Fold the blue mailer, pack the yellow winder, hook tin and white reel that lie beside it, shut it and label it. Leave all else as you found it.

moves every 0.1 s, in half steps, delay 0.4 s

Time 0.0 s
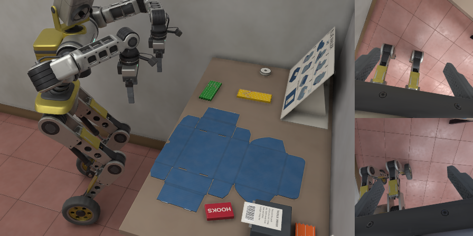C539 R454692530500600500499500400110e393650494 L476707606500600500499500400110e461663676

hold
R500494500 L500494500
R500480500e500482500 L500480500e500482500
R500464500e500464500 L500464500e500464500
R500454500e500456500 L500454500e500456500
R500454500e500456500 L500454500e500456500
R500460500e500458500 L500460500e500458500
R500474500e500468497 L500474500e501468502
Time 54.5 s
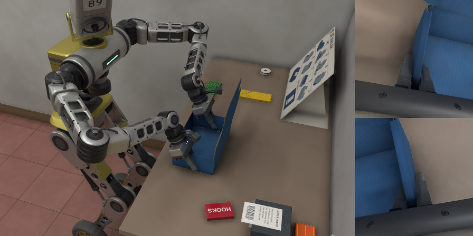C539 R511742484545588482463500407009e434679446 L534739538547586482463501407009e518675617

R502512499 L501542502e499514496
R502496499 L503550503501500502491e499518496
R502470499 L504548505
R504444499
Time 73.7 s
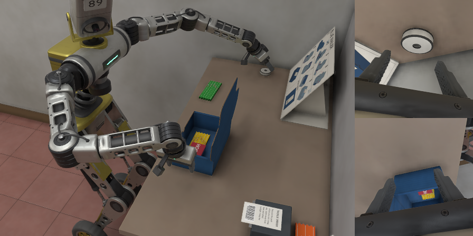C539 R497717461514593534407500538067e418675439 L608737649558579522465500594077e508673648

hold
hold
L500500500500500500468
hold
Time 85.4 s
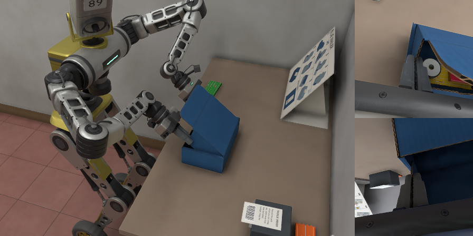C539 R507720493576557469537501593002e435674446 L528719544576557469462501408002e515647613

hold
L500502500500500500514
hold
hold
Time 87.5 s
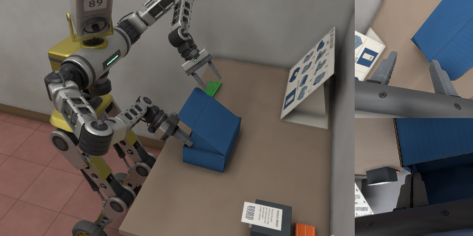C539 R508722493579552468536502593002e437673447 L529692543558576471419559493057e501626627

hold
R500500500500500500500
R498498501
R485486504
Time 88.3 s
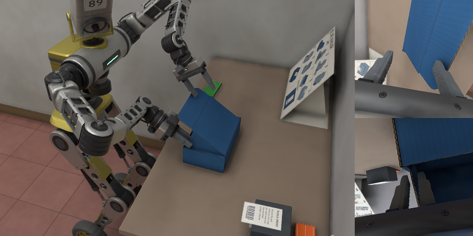C539 R508722493580551468536502593016e437673447 L520693532554582479424558530070e499621610

R512428474514502535500e471458490
R535438489518500547500e508460509
R551462497523500559500e546462527
R560484507524500561500e571472543
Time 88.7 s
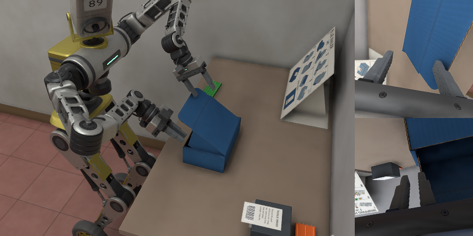C539 R500713491579553469536501593016e429668443 L520693532554582479424558530070e499621610

R560510516523500556500e580488551
R557524516520500553540
R564534518516500539540 L494514502
R577544522508500519540 L482536507
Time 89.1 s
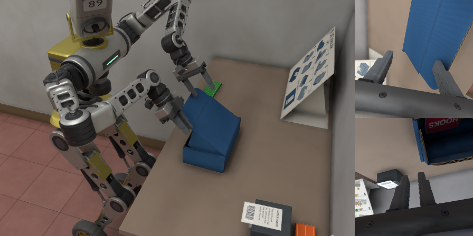C539 R506700487555580477537501593016e430659444 L520693532554582479424558530070e499621610

R586552523504500507540 L475558507
R587554521501500504540 L472574507
R576554517501502504521 L476576502
R563556513 L482568497e511524460
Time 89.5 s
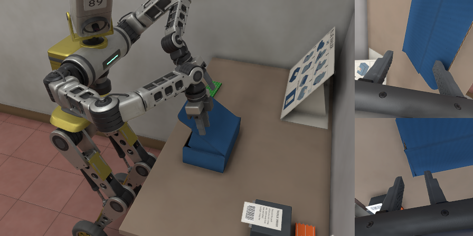C539 R520704491520598492536500593052e448658457 L520694532554582479424558530070e500621609

R543548509500500500500 L488550495e507518468
R527532504500500500500 L492532494e506514479
R516516500 L495516497e504508489
R506508498 L499506498e502502499
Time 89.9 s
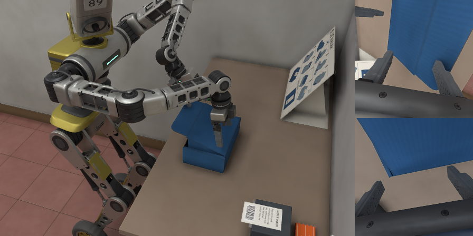C539 R538715496514599495536500593110e462664475 L514708533554582479424558530070e503625603

hold
hold
hold
hold
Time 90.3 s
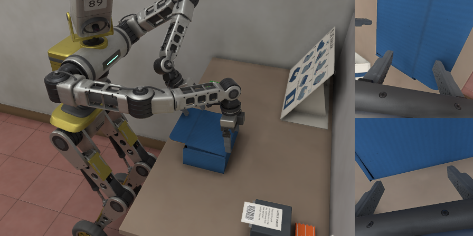C539 R544723498513599495536500593110e467669484 L512716532554582479424558530070e504628598

R499506498500498500500 L491500474500498500500
R499514498500496500500 L481498451500496500500
R499520498 L484500461
R500520500 L494504487
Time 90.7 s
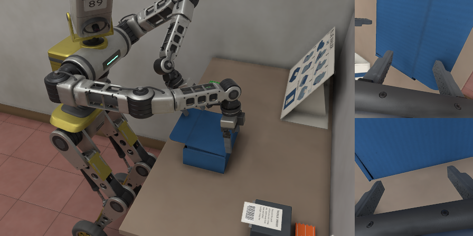C539 R545723497513599495536500593110e467669484 L512716532554582479424558530070e504629598

R498512501 L500522500
L500542503
R500512503 L506546501
L510538497e507520484
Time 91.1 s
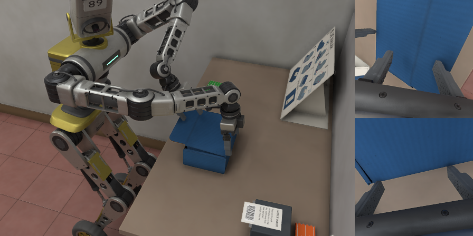C539 R544726497513599495535500594110e467670484 L510716525554582480423558529070e502629591

L515534496e504514486
L519530495
L521524493
L521516493
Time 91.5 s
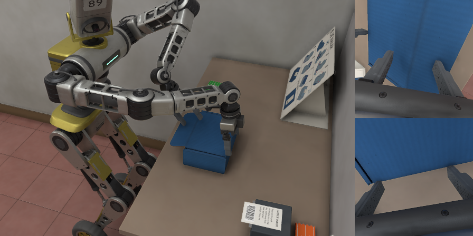C539 R544726497514599494535501594110e467670484 L510723525554582480424558528069e504633588

L522498492
L525482493
L526468491
L525460490
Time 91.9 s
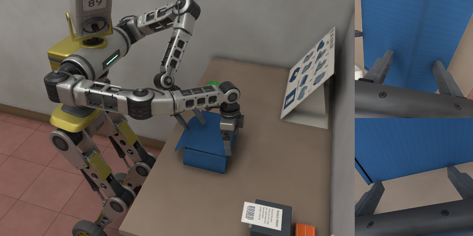C539 R544726497514599493535501594110e467670484 L512727524554582480423557529070e505636586

L525458490
L522456489
L522452489
L522454489
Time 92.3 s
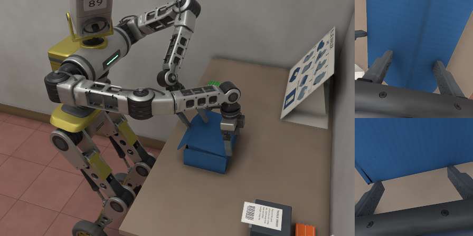C539 R545726496514599493536501593110e467670484 L515724524552583481422556530072e505635588

L524466491e493484511
L521480491499500498485
L516490494
L512498495497500497489
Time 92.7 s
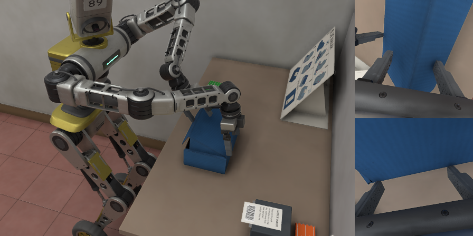C539 R545726496514599493535502594110e467670484 L518715522553583481423556529071e504631592

L506508498
L499516498
L497522500
L497524500
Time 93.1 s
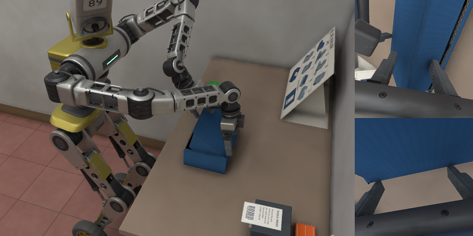C539 R545726496514599493535502594110e467670484 L521711521553583481423556530057e503629593

L497524500
L497522500
L497522500
L497520500
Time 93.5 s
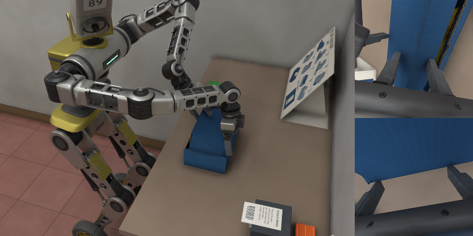C539 R545726496514599493535502594110e467670484 L520714522554582480423557529046e504631592

hold
L503506497
hold
hold
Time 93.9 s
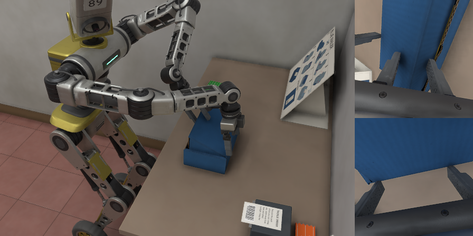C539 R545726496514599493535501594110e467670484 L519720522554582480423557529047e505633590

L490512503498500501519
L479522507e497502490
L481530505
R497512503 L488534505501500502500
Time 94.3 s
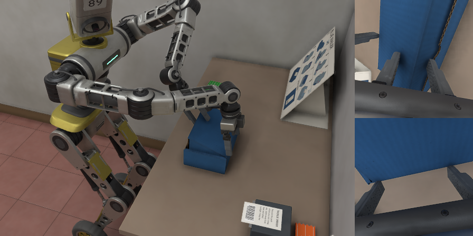C539 R545726496514599493535501594110e467670484 L519720522554582480424558529047e505634590

L493536504
L497532503
L498526501
L498518501
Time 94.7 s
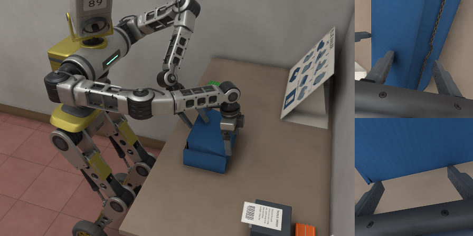C539 R544726497514599493535501594110e467670484 L516724523554581479424558528067e505635588

L500510500
L500506500
hold
hold
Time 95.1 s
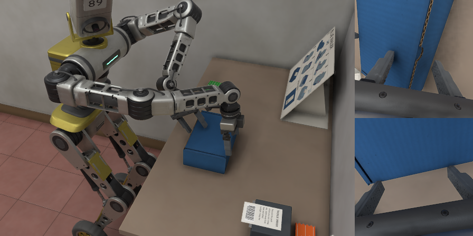C539 R544726497514599494535501594110e467670484 L515731523554582480424558529067e506639585

R498486501 L487474506
R499466496504502499500 L476444509503504503460
R499470467512518495500 L488428507505526509460
R498492437521536493500 L504428505510548518470
R498508422525544493500 L522438505512558521500
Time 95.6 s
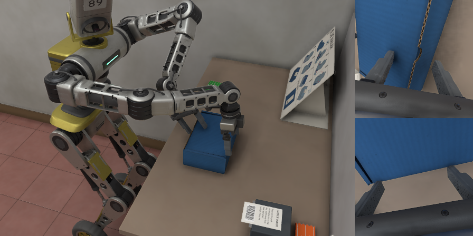C539 R544726497513599494535501594110e467670484 L514732524554582480423558529066e506640585

R497508424522544489500 L542460507514558517500
R497504427520542489500 L557478510514556514500
R496506426518542488460 L564488512516556513500e536568550
R496506423519544485460 L570496515520560512500e541590534
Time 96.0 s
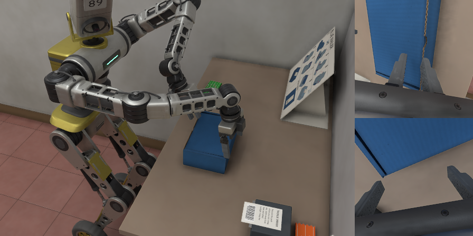C539 R544722488516599502551490585110e464669478 L513716525540587473428549550025e505631597

R497508417519546482460 L574502517522562511500e534588506
R498508409518552478470 L582502518526570507500e527584476
R496508400517556473500 L591506519529576504500e515562446
R495508393514560470500 L582528518531582500500
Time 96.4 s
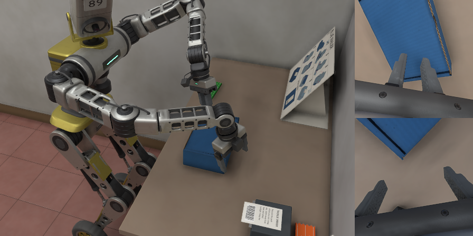C539 R543723471528596509574472561084e457672466 L525711528518594471451534581025e511638612

R495508387512564467500 L565548514532584495500
R496508394507560468500 L539540510522556495500
R496508407504552471500 L515516503509522495500
R497504433501540476500
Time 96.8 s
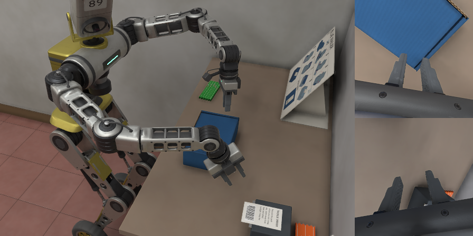C539 R542725450548587506584452523040e445676454 L544713532500599487500513599025e517656608

R497502458500526487500
R499502480501512494500
R499500493500504497500 L502500499500500500500
hold
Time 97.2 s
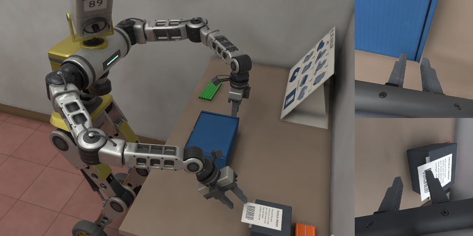C539 R541726428566574486572432486040e434680446 L551719533499600500533500594025e516661597

R500500500 L500500500
hold
R513502497
R529504492
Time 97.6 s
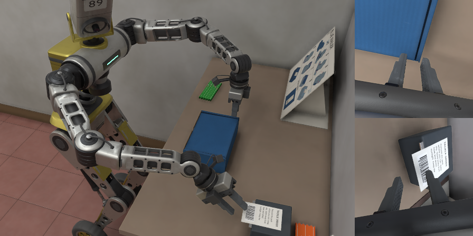C539 R540726424568571480568429480040e432681445 L551719533500600500533500594025e516661597

R538504490
R538500490
R525484493
R510468497500500500484
R499470498
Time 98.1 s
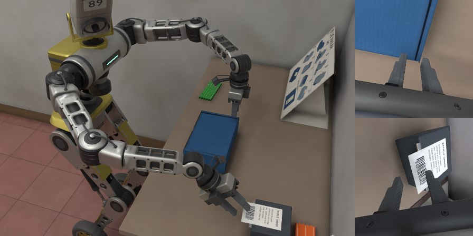C539 R543727423568571480568429480040e436681447 L551719533500600500533500594025e516661597

R497486500499500498470
R496500501
hold
hold
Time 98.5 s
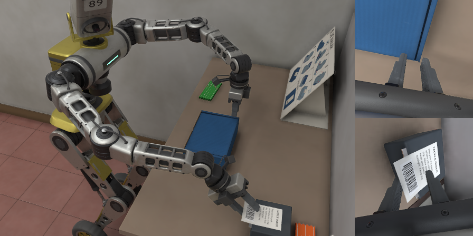C539 R549724422567571480568430480030e442680452 L551719533500600500533500594025e516661597

hold
R499482498
R499460498
R498442501
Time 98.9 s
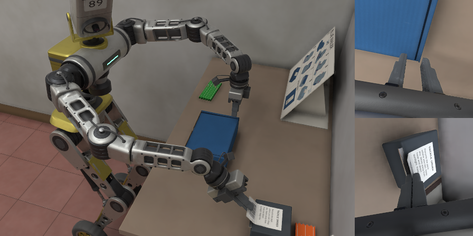C539 R548722422568571480568429480000e441679451 L551719533500600500533500594025e516661597

R498436501
R500430500
R499432506
R490458542e484474487
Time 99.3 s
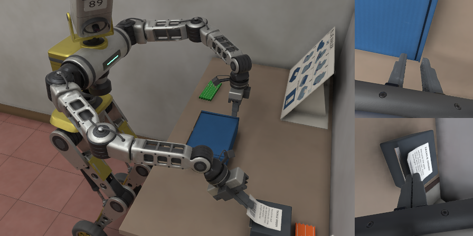C539 R548717422568571480568429480000e441677450 L551719533500600500533500594025e516661597

R481488578500502500500e464482478
R475502596
R476504597
R476502597
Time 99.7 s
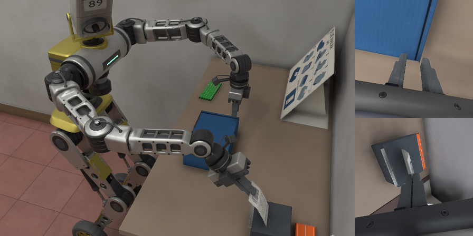C539 R548704422568571480568429480000e441671450 L551719533500600500533500594025e516661597

R475502596500502500500
R476502597
R477504599
R476504597501502502500
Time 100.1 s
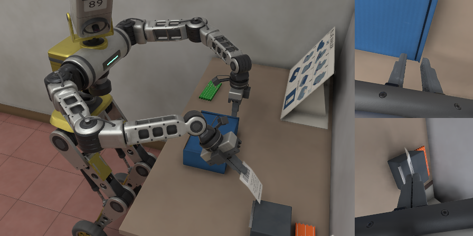C539 R543701442568571479568429480000e434668446 L551719533500600500533500594025e516661597

R475502596e523488515
R476500597
R476502597
R476504597500502500500
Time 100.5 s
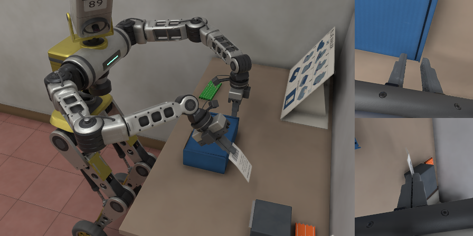C539 R538702463568570478567429479000e435668446 L551719533500600500533500594025e516661597

R476502594
R479502585
R482502572
R486502553e527510527
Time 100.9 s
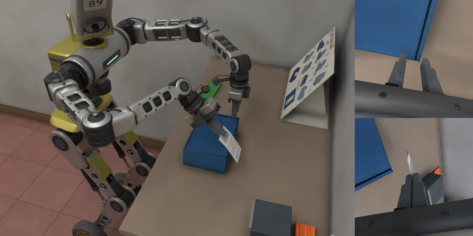C539 R532702485567571478567429478000e441666450 L551719533500600500533500594025e516661596

R493502532e518514519
R497502513e508512506
R500498503
hold
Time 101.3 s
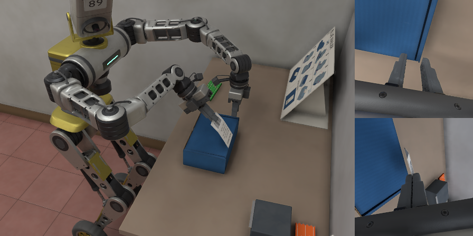C539 R528702503567570477567429478000e449666457 L551719533500600500533500594025e516661596

hold
R498518501e501530502
R495534504e500546500 L498498494500500500505
R485538507e497540500 L485500460e492502462
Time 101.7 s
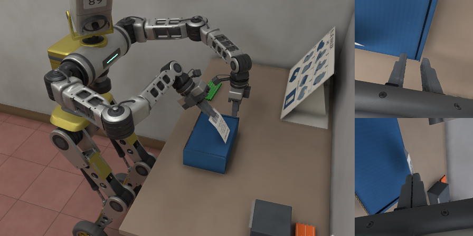C539 R527702508567570477567429478000e452668459 L551719533500600500533500594025e516660597

R476532509e493528495 L472500425
R471538508e493534498 L462508410
R475542507e493546501 L462510410500498500500
R481538505e491546502 L457516416
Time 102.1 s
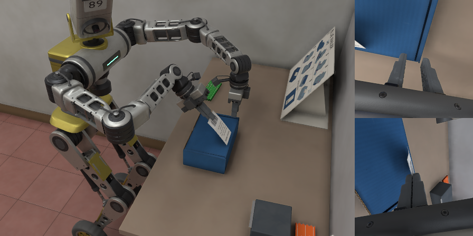C539 R526707508567571477567429478000e452674460 L551720533500600500533500594030e516662596

R485536504e493540504 L456524427
R493524504 L470532457
L487532487
L498520501
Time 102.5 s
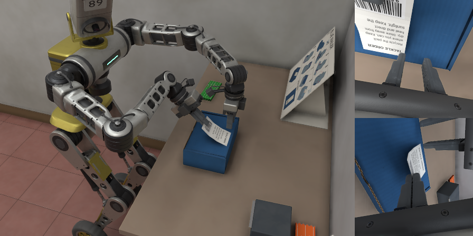C539 R521715510567571477567429478000e450682459 L543720515500600500533500595030e510663579

R500500500501500502516
hold
R500500500500500500500
hold
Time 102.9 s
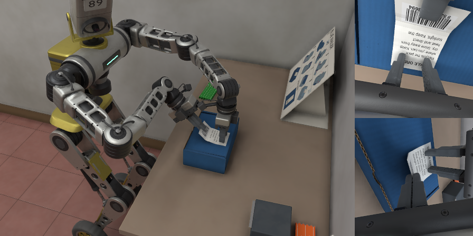C539 R519720511567570477567429478000e449687460 L536726505500600500532500595030e506666570

R498500501
R484498506e496510498
R465496511e492524499
R450496515e491538505
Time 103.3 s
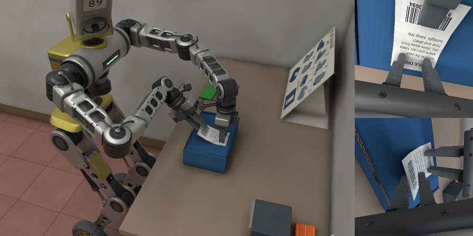C539 R519720511567571477567429478016e449687460 L536726505500600500532500595030e506667570

R446498519e492542509 L500508503
R466498512e495528507 L489498506
R490500503 L479488509
L470488511
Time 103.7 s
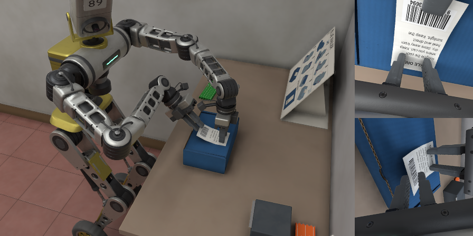C539 R515719512567571477567429478016e448690460 L536726505500600500532500595030e506667570

L469498510
L482514507
L494522502
L498516501
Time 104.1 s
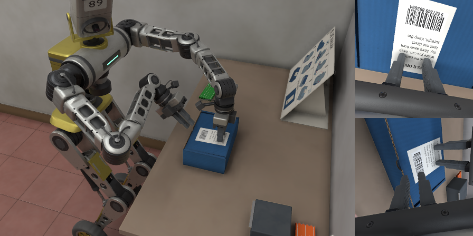C539 R507719515567571477567429478016e447696461 L534725506500600500532500595030e507665573

L498510501
L488498505
L476486509
L470486511
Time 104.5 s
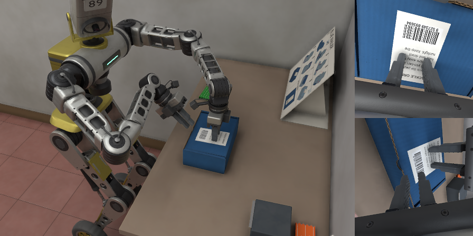C539 R507719515567571477567429478016e447695461 L530726507500600500532500595030e509665576

L469498510e506484516
L481514505e504496507
L494522502
L500516500
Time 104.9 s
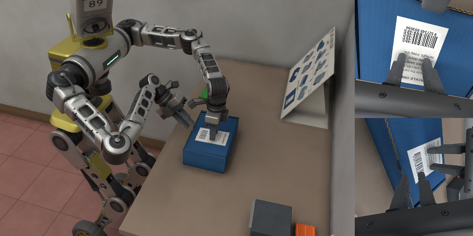C539 R507719515567571477567429478016e447696461 L527725508500600500532500595030e510664578

L498508501
L490496503
L478484508
L471484508
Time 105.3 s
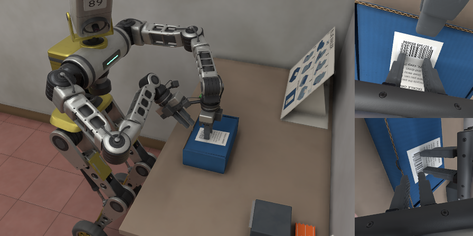C539 R507718515567571477567429478016e447695461 L523727510500600500532500595030e511663580

L469498510
L481516505
L494522502
L498516501
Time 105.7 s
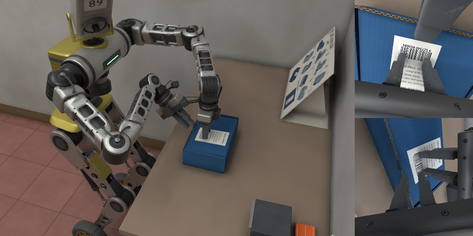C539 R507719515567571477567429478016e447695461 L521725510500600500532500595030e512662582

hold
hold
R496498501 L504488499
R489496496 L507464502e498480504
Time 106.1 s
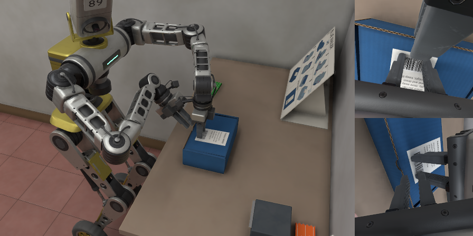C539 R507719515567571477567429478016e447695461 L517727512500600500532500595030e512662583

R482490466 L511438520e502462522
R475486432 L511430542e508460545
R476482417 L515438563e512464562
R478480417501500504500 L520452574500500500540
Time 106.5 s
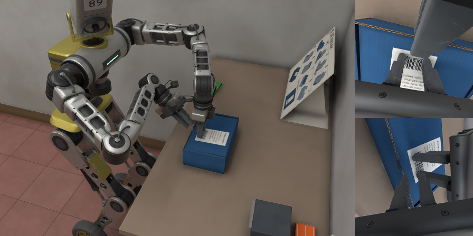C539 R506718515567571477567429478016e447695461 L517725512500600500532500595030e512662583

R481478417506500516500 L525466581500500500540
R483476416508500529540 L527476584501500502540
R484474417511500535540 L530482587501500502540
R484474420512500534540 L529482585500500500535e498492577
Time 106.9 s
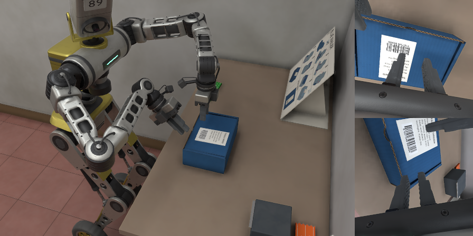C539 R501715500567571477567430478016e436693451 L520711522500600500532500595030e514654592

R484478427511500532540 L525484578e493490568
R486482439508500529537 L519486564
R490486456505500519500 L515492547
R494492474503500510500 L510496528
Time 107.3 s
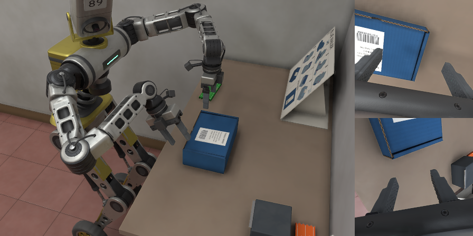C539 R497710482550585483581447473070e423686442 L527706541500600499532501595110e516652610

R495498488 L505498512
R499500496500502503500
hold
R501500502500500500500
